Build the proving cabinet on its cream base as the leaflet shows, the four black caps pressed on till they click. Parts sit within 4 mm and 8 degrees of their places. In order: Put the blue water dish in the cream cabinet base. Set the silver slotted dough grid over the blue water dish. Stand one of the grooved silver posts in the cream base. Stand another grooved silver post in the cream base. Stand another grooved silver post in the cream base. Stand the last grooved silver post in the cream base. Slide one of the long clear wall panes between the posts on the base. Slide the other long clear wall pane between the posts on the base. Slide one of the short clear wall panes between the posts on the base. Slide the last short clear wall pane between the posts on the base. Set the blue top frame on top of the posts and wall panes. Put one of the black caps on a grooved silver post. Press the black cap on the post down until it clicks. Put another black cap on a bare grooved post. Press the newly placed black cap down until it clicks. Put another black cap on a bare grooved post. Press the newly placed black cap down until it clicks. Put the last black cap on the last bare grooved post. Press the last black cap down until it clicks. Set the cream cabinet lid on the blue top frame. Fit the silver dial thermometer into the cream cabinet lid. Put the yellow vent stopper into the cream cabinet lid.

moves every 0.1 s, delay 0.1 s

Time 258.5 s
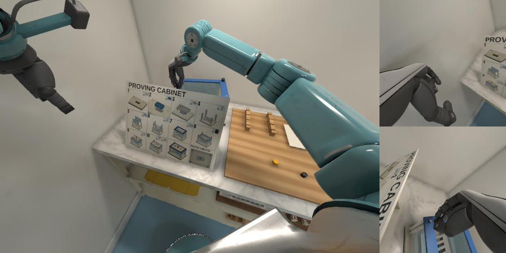C546 R483569389501600500432500574009t515532624i525556625m506558625e559538330 L430540308501600500584499446030t516484607i516422607m506456574e397491246 E478546

hold
hold
hold
hold
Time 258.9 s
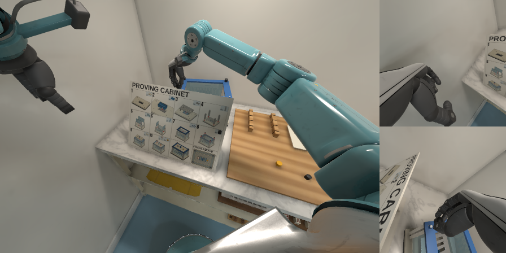C546 R483569389500600500432500574009t515532624i525556625m506558625e556538331 L430540308500600500584500446030t516484607i516422607m506456574e395491246 E478546

hold
hold
R502506501
R503513502500501500500
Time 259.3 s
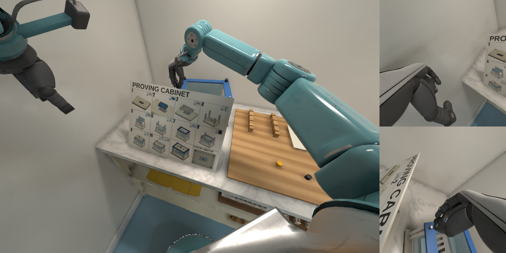C546 R483570389500600500432500574009t515532624i525556625m506558625e557538331 L430540308500600500584500446030t516484607i516422607m506456574e395491246 E478546

R504515502
R504511502
R502506501
hold
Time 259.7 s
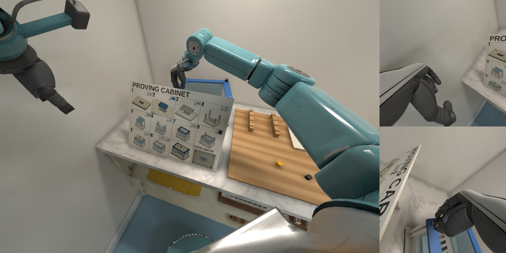C546 R484575390500600500433500574009t515532624i525556625m506558625e558541331 L430540308500600500584500446030t516484607i516422607m506456574e395491246 E478546

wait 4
R501500500
hold
R501500499
hold
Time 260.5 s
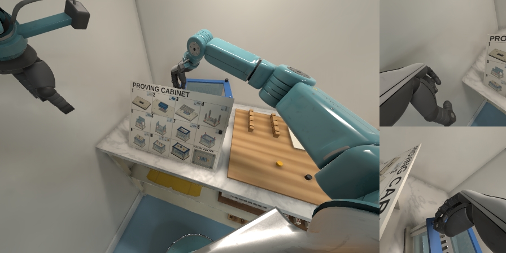C546 R484575390500600500433500574009t515532624i525556625m506558625e559541331 L430540308500600500584500446030t516484607i516422607m506456574e395491246 E478546

hold
hold
R500502500
R499504500
R499506500
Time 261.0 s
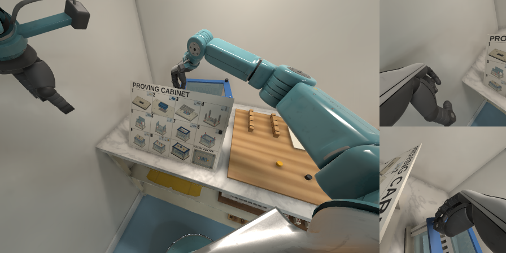C546 R485575390500600500433500574009t515532624i525556625m506558625e559542331 L430540308500600500584500446030t516484607i516422607m506456574e395491246 E478546

R500506500
R500506500
R500506500
hold
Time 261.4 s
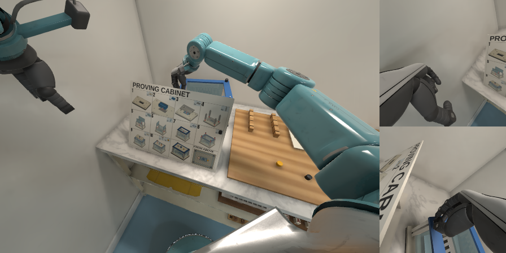C546 R484578390500600500433500574009t515532624i525556625m506558625e559543331 L430540308500600500584500446030t516484607i516422607m506456574e395491246 E478546

hold
hold
Rt501507498i499497499m500497499
Rt500501500i500499500m500499500
R500501500t500499500i500501500m500501500
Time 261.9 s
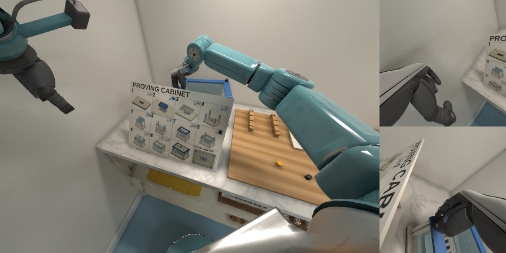C546 R484579390500600500433500574009t515532624i525556625m506558625e559543331 L430540308500600500584500446030t516484607i516422607m506456574e395491246 E478546

R500500500t500498500i500501500m500502500
R500497500t500498500i500502500m500502500
R500493500t500498500i500503500m500503500
R499491501t500494500i500510500m500508500
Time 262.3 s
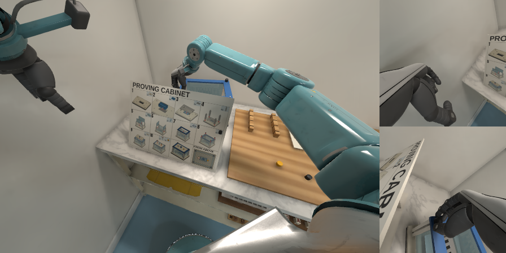C546 R484578390500600500433500574014t515530624i525558626m506560625e559543331 L430540308500600500584500446030t516484607i516422607m506456574e395491246 E478546

R497491503t500494500i499510500m500508500
R495492507t500496500m500506500
R493495510
R492499511
